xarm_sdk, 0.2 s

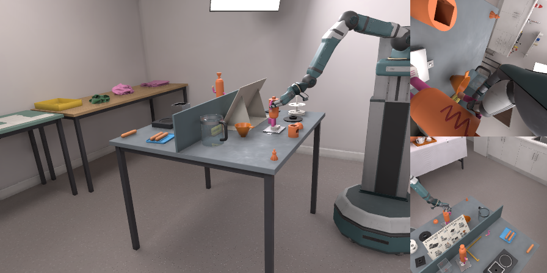R 505 -567 164, -1 -90 -44, 98 7 -17, 1, tips 17 34 125, 17 56 126, 7 45 63. Base. Camera 2054 43 536, -78 -55 -31, -55 83 -7
arm.set_servo_cartesian([505.3, -567.5, 164.3, -158.5, 61.8, 113.2])
arm.set_gripper_position(10)
arm.move_thumb(17.4, 34.4, 124.9)
arm.move_index(16.6, 56.3, 126.0)
arm.move_middle(6.6, 44.8, 62.6)
base.move(0.0, 0.0, 0.0)

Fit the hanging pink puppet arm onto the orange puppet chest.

arm.set_servo_cartesian([505.4, -567.4, 164.2, -158.5, 61.8, 113.2])
arm.set_gripper_position(8)
arm.move_thumb(16.9, 33.3, 124.9)
arm.move_index(16.6, 56.8, 126.0)
arm.move_middle(6.6, 44.8, 63.3)
